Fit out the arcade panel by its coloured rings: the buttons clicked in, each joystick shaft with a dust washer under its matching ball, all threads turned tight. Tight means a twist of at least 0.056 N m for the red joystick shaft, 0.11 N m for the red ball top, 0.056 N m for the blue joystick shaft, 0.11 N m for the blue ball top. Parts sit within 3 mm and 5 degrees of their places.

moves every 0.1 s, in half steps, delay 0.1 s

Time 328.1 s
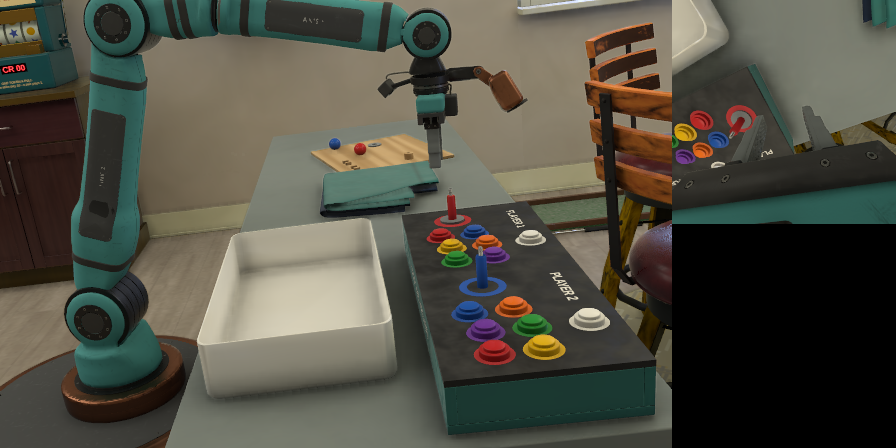C519 R535587578499600500519500598049

R483498657
R483498657
R483498657
R483498657
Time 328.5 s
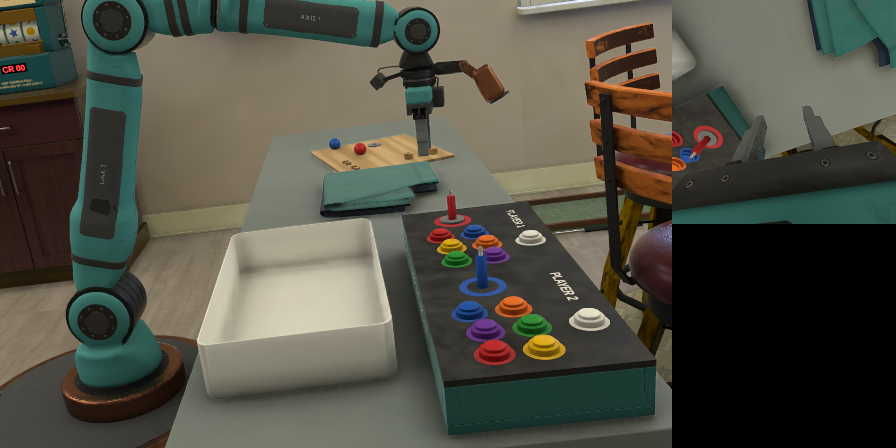C519 R532587605499600499519501598049

R482498655
R482498655
R482498655
R483498657
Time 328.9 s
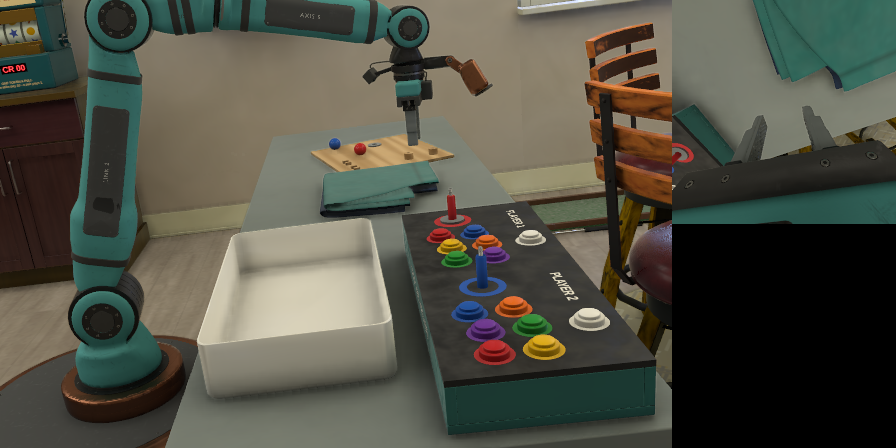C519 R530587629499600499519501598049

R485498656
R485496656
R484496654
R482498655
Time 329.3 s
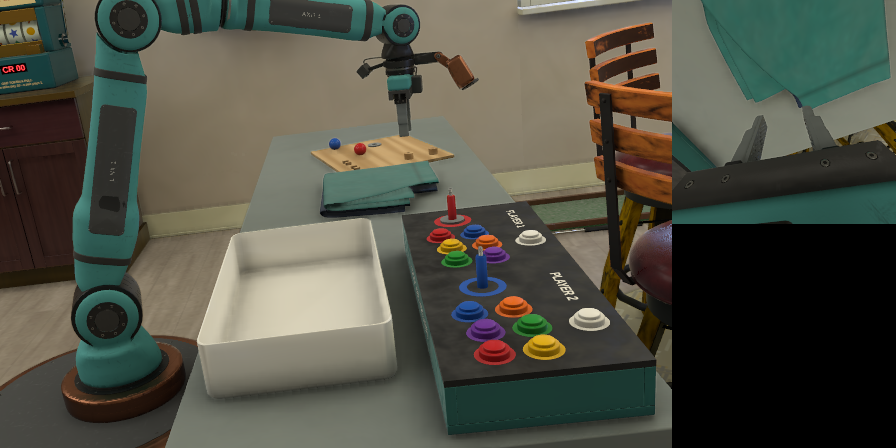C519 R527587651499600499519501598049

R484498654
R484498654
R484498654
R484498654
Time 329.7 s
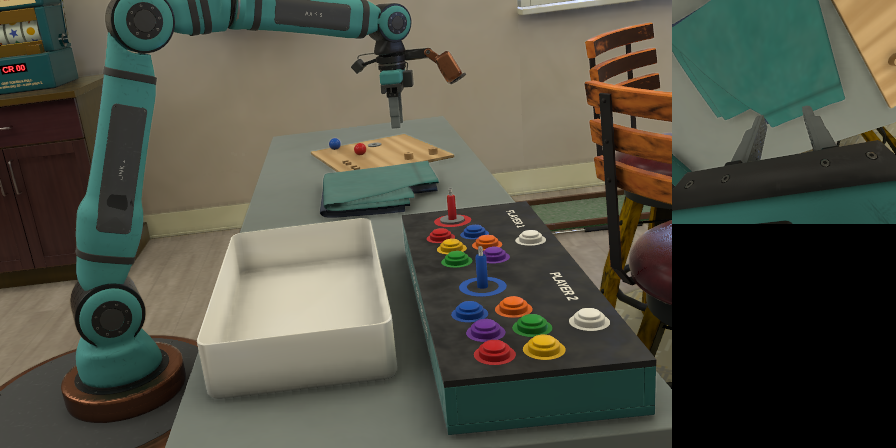C519 R525587675499600499519501598049

R484498654
R484498654
R484496654
R484496654
